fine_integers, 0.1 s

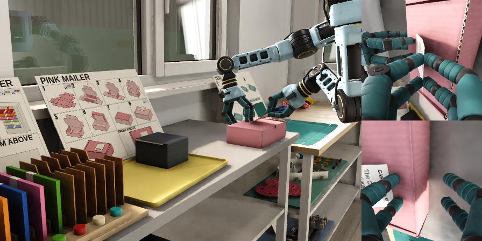R 495 -80 65, -35 2 -94, 94 -5 -35, 54, tips 18 -35 131, 19 35 131, -19 35 131, -19 -35 131. L 369 -74 113, 79 -4 -62, -62 3 -79, 0, tips 19 9 130, 19 -4 129, -19 -4 129, -19 8 130. Base. Camera -133 1246 344, 55 -81 -19, -83 -57 0
49465,-7992,6504,-20748,-19695,3537,5363,1841,-3489,13105,1857,3495,13072,-1857,3532,13081,-1857,-3478,13092,36922,-7446,11292,-16471,17268,-8452,0,1871,875,12969,1857,-353,12885,-1857,-438,12938,-1857,762,12983,0,0,0

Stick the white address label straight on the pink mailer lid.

49486,-7993,6326,-20794,-19718,3492,5164,1841,-3316,13107,1857,3502,13072,-1857,3545,13077,-1857,-3451,13114,37348,-7512,12557,-16324,17233,-8516,1,1878,319,12755,1857,488,12484,-1857,587,12461,-1857,-306,12480,-1,5,1
